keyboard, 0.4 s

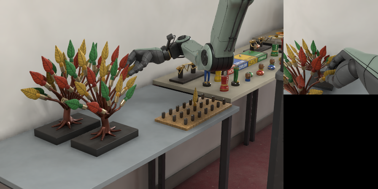R -55 548 1875, -58 52 -63, -78 -12 62, 1, tips 19 45 148, 30 66 150, 8 63 150, -13 52 67. Camera 780, 0 33 94, 100 1 0

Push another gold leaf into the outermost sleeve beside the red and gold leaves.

> d1 s1 thumb -1 -11 3 index 1 6 2 middle 1 6 3
